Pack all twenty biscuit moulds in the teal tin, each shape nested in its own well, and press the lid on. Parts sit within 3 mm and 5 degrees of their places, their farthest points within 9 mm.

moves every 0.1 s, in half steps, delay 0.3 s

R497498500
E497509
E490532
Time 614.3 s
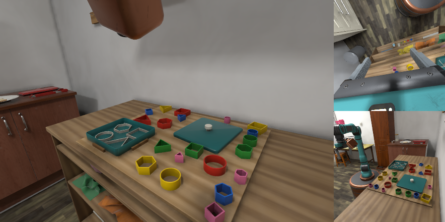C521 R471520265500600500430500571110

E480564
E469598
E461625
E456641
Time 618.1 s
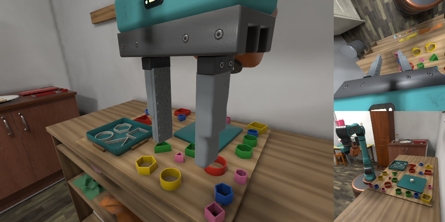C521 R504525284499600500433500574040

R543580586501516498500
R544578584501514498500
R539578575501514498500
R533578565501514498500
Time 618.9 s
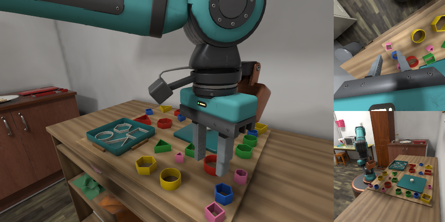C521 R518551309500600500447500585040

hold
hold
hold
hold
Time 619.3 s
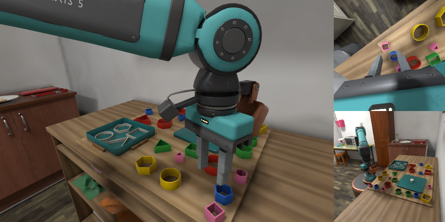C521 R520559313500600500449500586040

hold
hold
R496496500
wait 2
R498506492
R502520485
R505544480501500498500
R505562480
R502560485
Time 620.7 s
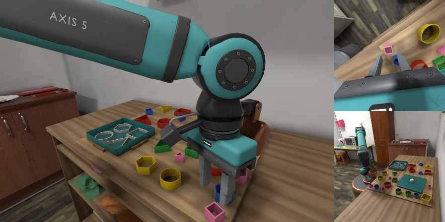C521 R521568309500600500449500586040

hold
hold
R497508501
R497520501
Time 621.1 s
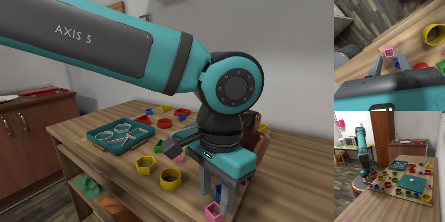C521 R521572309500600500449500586040

R499532502
R500534500
R498530499
R498524499
hold
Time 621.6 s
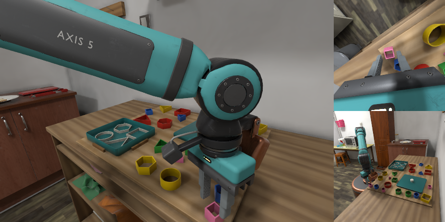C521 R521575309500600500449500586040

R497506501
hold
R497498501500502500484
hold
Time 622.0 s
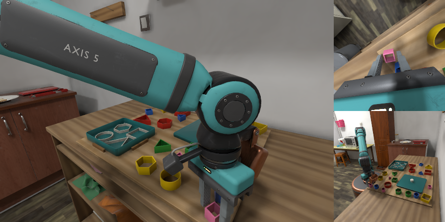C521 R521580309500600500449500586040

hold
hold
hold
R498496499500500500496
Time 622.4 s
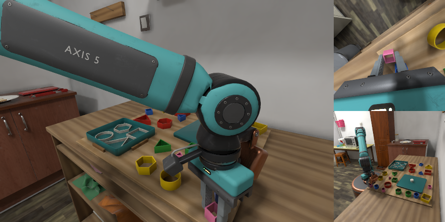C521 R521580309500600500450500586027

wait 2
R492484509500498500500
R486470520500496500500
R474448540500494500500
R463436559500492500500
R448436583500490500500
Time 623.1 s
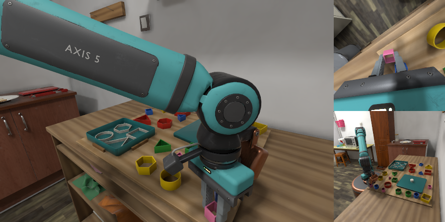C521 R521579309500600500449500586027

R439444599500488500500
R433464609500488500500
R432480613500488500500
R430492615503488499500
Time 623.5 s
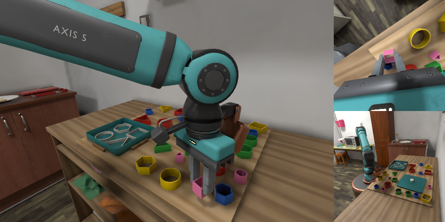C521 R515570320500600500445500584027

R432496616503488500500
R430498615503488500500
R431498616502488501500
R430498616502488501500
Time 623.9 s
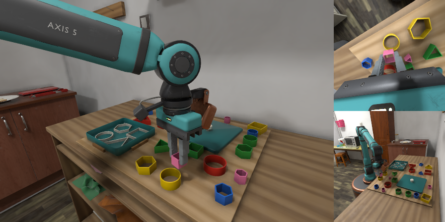C521 R504566338500600499440501580027

R430498616502488501500
R429498616500488500500
R430498615501488499500
R431498616503488500500
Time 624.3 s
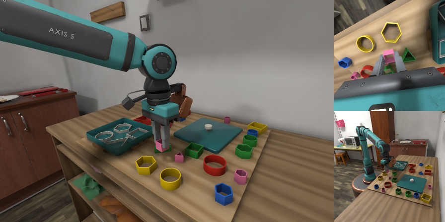C521 R493566357500600500434500575027

R431498616503488500500
R431500615501488501500
R432502614501488501500
R439508601501488501500
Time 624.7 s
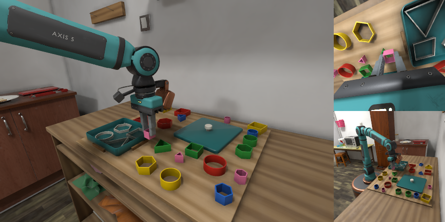C521 R482566376501600500429501570027

R448510588501488501500
R462514566
R472514545502494499500
R485512523
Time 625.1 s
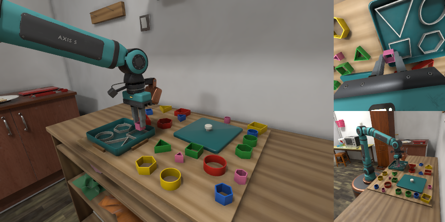C521 R471567394500600500424500565027

R492506509
R498502501
R500500500501500502500
hold
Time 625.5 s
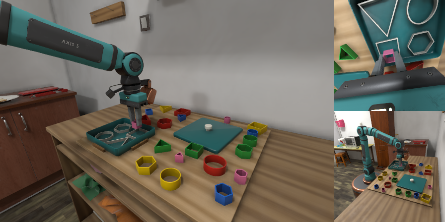C521 R467570401501600500422501563027

hold
hold
hold
R500500497
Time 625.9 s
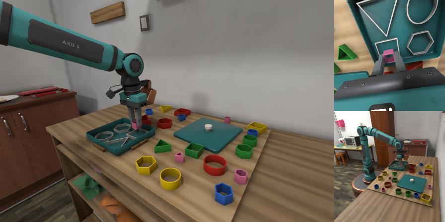C521 R467570402500600501422500563027

R500502497
R503504497
R503504497
R503510497
R500516497
R499522498
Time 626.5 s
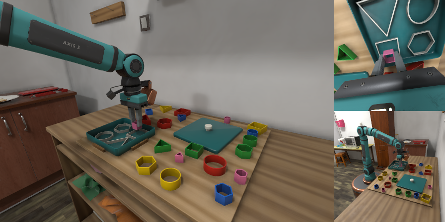C521 R467571401500600501422500563027

R499524498
R497524500
R499524498
R499520498
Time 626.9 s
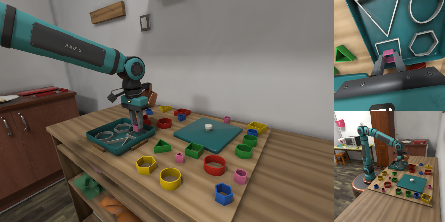C521 R468574401500600501422500563027

R499516498
hold
hold
hold
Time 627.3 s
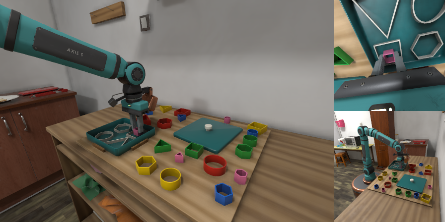C521 R467578401500600501422500563027

hold
hold
hold
R499500498
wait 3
R500498500498498501510
R500498500498498501506
hold
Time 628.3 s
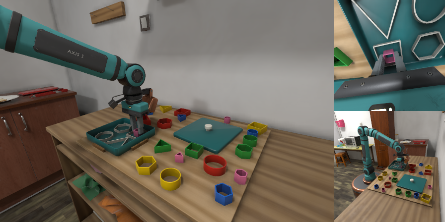C521 R467579401500600501422500563027

R499498498
R499492498
R499480498502502499500
R499466498
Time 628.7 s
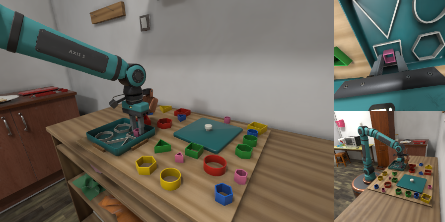C521 R468579401499600500421500562033

R501454494
R507454487
R522464472500502500500
R538476454500504500503
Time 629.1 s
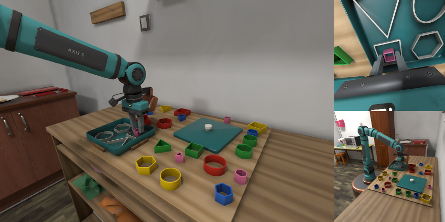C521 R468577401500600500422500562033

R558488435500506500500
R574494417499506498500
R584498404499506498500
R591498397497506500500
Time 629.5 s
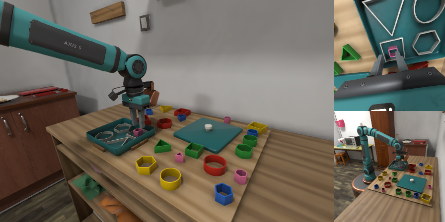C521 R470571398500600500422499563036

R592498395497506500500
R593498394499506498500
R592500396499506499500
R587500402499506499500
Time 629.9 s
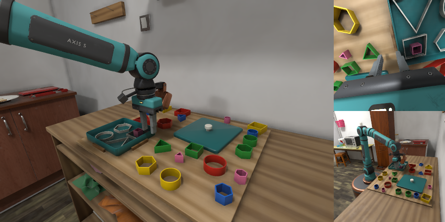C521 R484570383500600500425500566036

R577502412499506499500
R560504430499506499500
R542504449
R526504469499504499500
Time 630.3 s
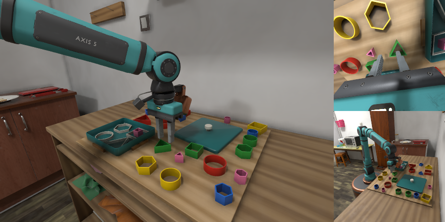C521 R499570367500600500427500568036

hold
R503502494
hold
hold
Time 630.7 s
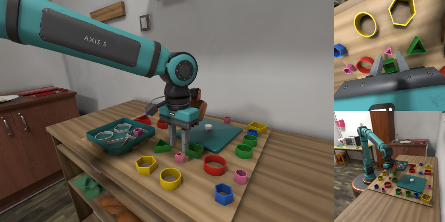C521 R508571357500600500429500570036

hold
R497508500
R496520501
R496532501
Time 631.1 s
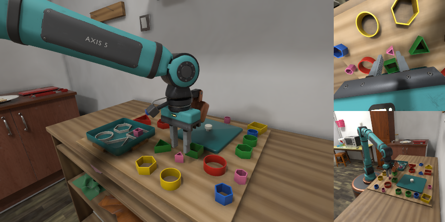C521 R508572356500600499430501571036

R497536500
R497532500
R499524499
hold
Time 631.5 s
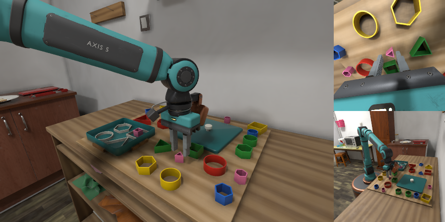C521 R508576356500600499429501571036

R497504500
hold
R497498500500500500484
hold
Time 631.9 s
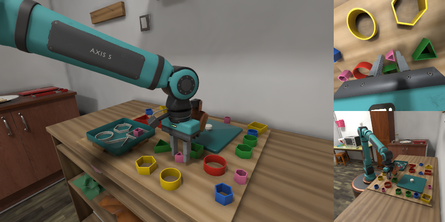C521 R508580356500600499429501571036

hold
hold
hold
R497498500500500500496
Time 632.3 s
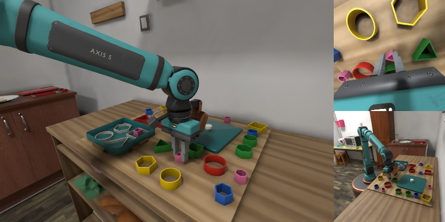C521 R508580356500600499429500571023

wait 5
R496498501
hold
hold
R489484503500504500500
R479470507500506500500
R458448517500510500500
R435436527500514500500
R411436540500518500500
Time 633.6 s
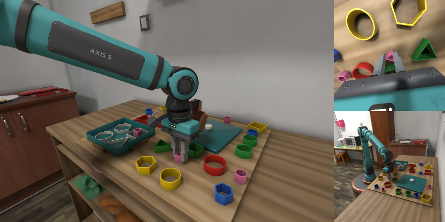C521 R508580356500600499430500571023

R392444545500522500500
R381462551502522501500
R378480551502522501500
R376492552502522501500
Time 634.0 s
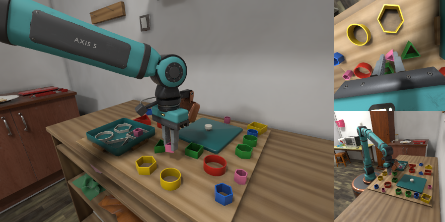C521 R499571360500600499435501576023

R376498552502522501500
R377500553502522501500
R380502551502522501500
R391508546499522502500
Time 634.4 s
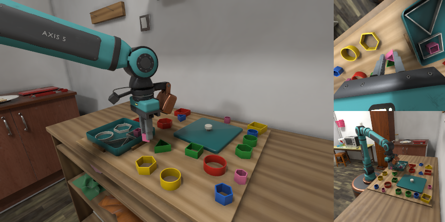C521 R479567368500600499445501584023

R405510538499520502500
R431514529501516503500
R452514520502512501500
R474512511
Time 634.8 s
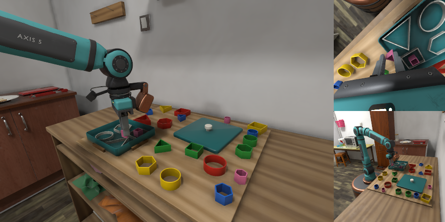C521 R460567377500600499456501590023

R487508506
hold
hold
hold
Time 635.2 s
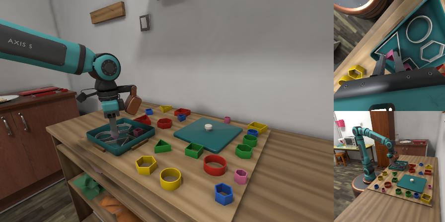C521 R450570381499600499464500593023

hold
hold
R501498498
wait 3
R501502496500502500500
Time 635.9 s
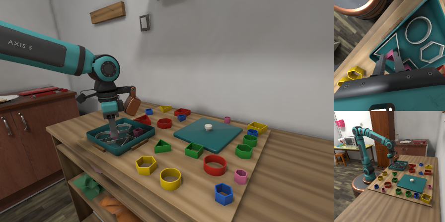C521 R450570381499600500464500593023

R501508496
R501514496
R499520497
R498522499
R498524499
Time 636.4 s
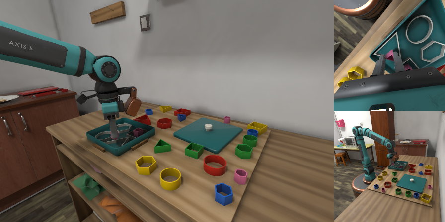C521 R450571381499600500465500593023

R498524499
R499522497
R499520497
R498516499
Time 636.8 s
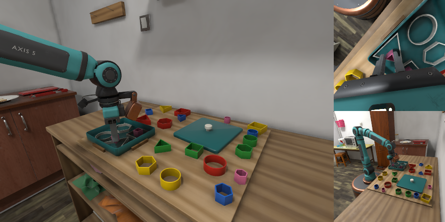C521 R450575381499600499465500594023

R498510499
hold
hold
R500498500500500500510
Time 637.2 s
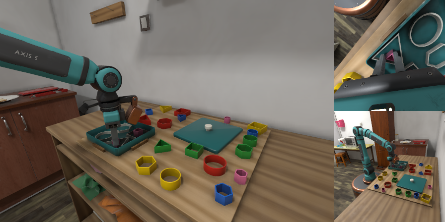C521 R450579381499600500465500594023

R500498500500500500506
hold
R499486497
R499474497
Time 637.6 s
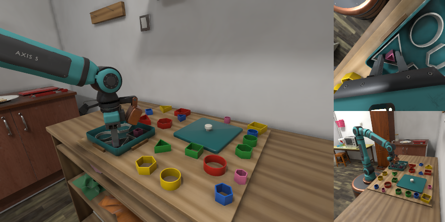C521 R450579381499600499465500594033

R499460497
R504454495500502500500
R519460488500504500500
R540470479500508500511
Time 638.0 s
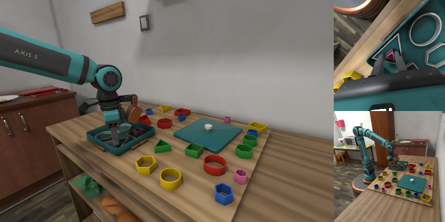C521 R451577381499600500465500594029

R566484467500512500500
R588492455500514500500
R606496447500516500500
R617498440499516497500
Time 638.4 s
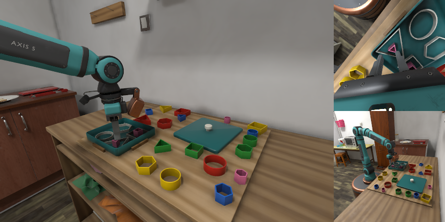C521 R454571379499600500467500594040

R622498437499516498500
R624498435499516498500
R624498437500516498500
R624500436500516500500
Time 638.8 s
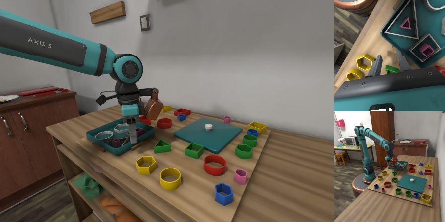C521 R472571370499600500476500597040

R624500436498516498500
R624498437498516498500
R624498437498516498500
R624498438500518498500
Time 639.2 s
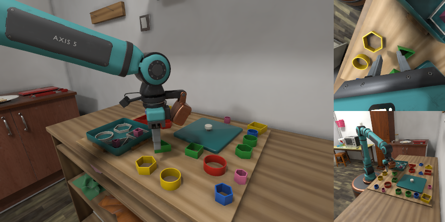C521 R492570360499600500485499599040

R624498438500518500500
R623498438498516498500
R623498437498516498500
R619500440498516498500
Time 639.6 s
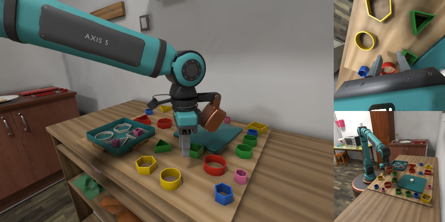C521 R513571350499600500494500600040

R608502446500516498500
R593504453500514498500
R566504465500512498500
R544502475
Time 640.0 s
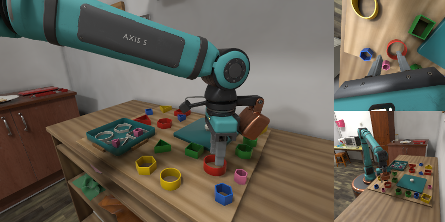C521 R534571340499600500504500600040

R523500488
R510500495500502500500
hold
hold
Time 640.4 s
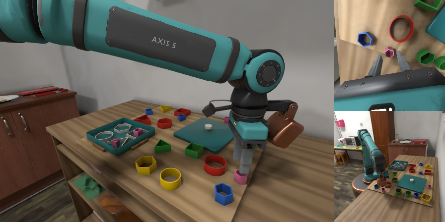C521 R545572334500600500510500599040

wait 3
R496496500
hold
R496496502
hold
hold
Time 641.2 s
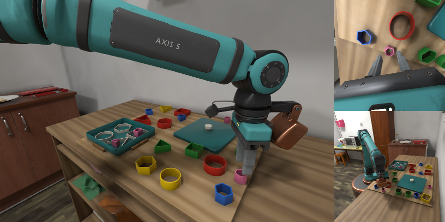C521 R546572334500600500511500599040

hold
R496508500500502498500
R494518501
R494530501
R494534501
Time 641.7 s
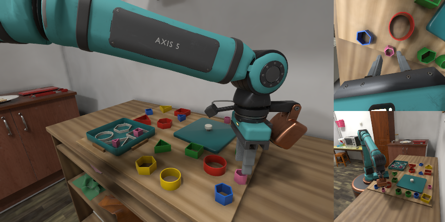C521 R546572334500600500511500599040

R498530500
R498522500
hold
R498504500
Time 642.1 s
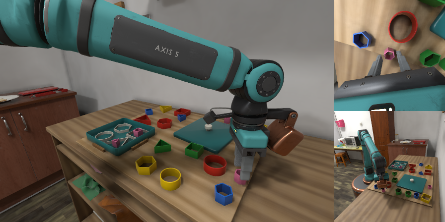C521 R545577334500600500512500599040

hold
R498498500500500500484
hold
hold
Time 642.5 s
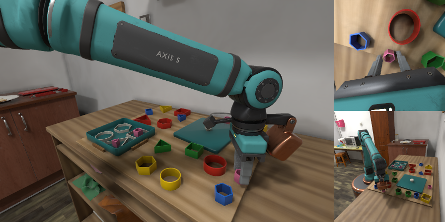C521 R545580334500600500512500599040

hold
R496496500500500500496
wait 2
R496484502
R493470505
R480448516500496500500
R463436529500494500500
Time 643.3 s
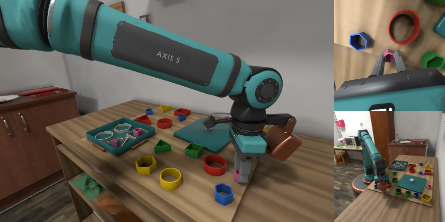C521 R545580334500600500512500599028

R441434549500490500500
R422444564500488500500
R406462577500486500500
R398480586500486500500
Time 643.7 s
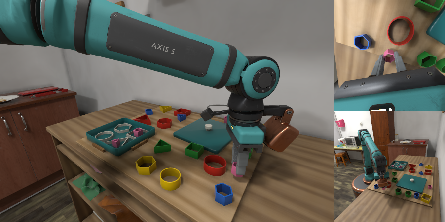C521 R543574336500600500510500599028

R394492587500486500500
R393496589500486500500
R393498589500486500500
R391496591502486502500
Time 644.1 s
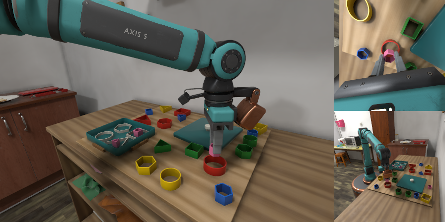C521 R529567348500600500503500600028

R391496591502486502500
R391496590502486502500
R391498588500486500500
R393498591500484500500
